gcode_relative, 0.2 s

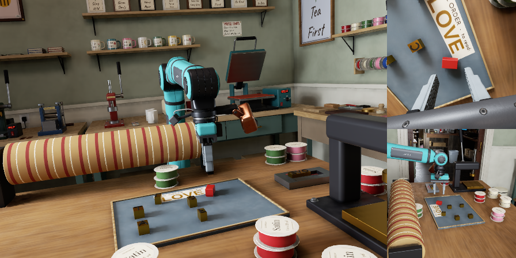R 689 159 97, 0 1 -100, -99 -12 0, 47. Base. Camera 1525 173 346, -98 -6 -17, -4 100 -8

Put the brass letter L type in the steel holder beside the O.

G91 G1 X13.1 Y-46.6 Z-4.7 A-0.1 B-0.3 C-1.3 S46.8
